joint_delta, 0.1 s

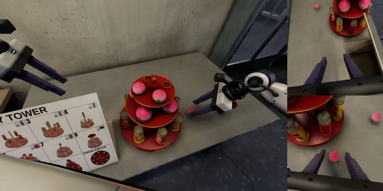R joints 56 47 -61 95 -97 71 -35, 509 -160 67, 12 44 -89, 96 -27 0, 68. L joints 101 96 -90 112 -68 81 -43, 386 383 229, 23 -40 -89, -87 -50 0, 57. Torso joints 378. Base. Head 12 50. Camera 145 16 542, 63 13 -77, 21 -98 0

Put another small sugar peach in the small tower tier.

R476492490481485472483500 B500500500
